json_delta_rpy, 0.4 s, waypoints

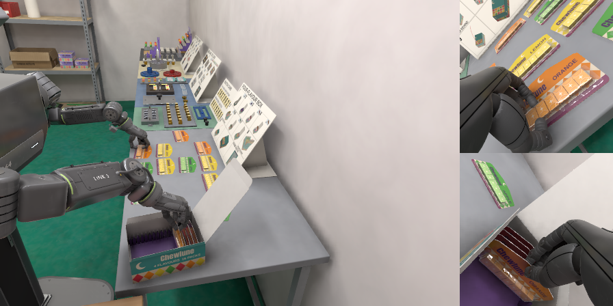R 555 -93 88, 15 -14 -98, 91 42 8, 0, tips 13 34 104, 19 44 105, 5 43 105, -9 36 47, -18 36 43. L 288 465 -1, 0 0 -100, -98 -19 0, 8, tips 14 -23 91, 15 -52 91, 5 -37 57, -8 -34 51, -17 -33 46. Base. Camera 672 -673 643, 1 87 -49, 100 2 6

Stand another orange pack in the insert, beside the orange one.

{"right": {"position": {"x": 0.9, "y": -1.3, "z": -0.5}, "thumb": {"thumb_x": 0.7, "thumb_y": 12.9, "thumb_z": -5.1}, "index": {"index_x": -1.2, "index_y": -5.2, "index_z": -2.1}, "middle": {"middle_x": -0.8, "middle_y": -6.5, "middle_z": -3.5}, "ring": {"ring_x": -0.3, "ring_y": -0.6, "ring_z": -0.4}, "little": {"little_x": 0.3, "little_y": 0.0, "little_z": 0.0}}, "left": {"position": {"x": 0.1, "y": 0.1, "z": -1.7}, "rotation": {"roll": 0.0, "pitch": 0.0, "yaw": 0.1}, "grip": 0.00, "thumb": {"thumb_x": 1.2, "thumb_y": -6.6, "thumb_z": -2.7}, "index": {"index_x": 1.4, "index_y": 8.2, "index_z": -3.8}, "middle": {"middle_x": 0.0, "middle_y": 0.0, "middle_z": -3.7}, "ring": {"ring_x": 0.0, "ring_y": 0.0, "ring_z": -2.6}, "little": {"little_x": -0.3, "little_y": -0.1, "little_z": -2.6}}, "base": {"forward": 0.1, "left": 0.0, "turn_left": 0.0}}
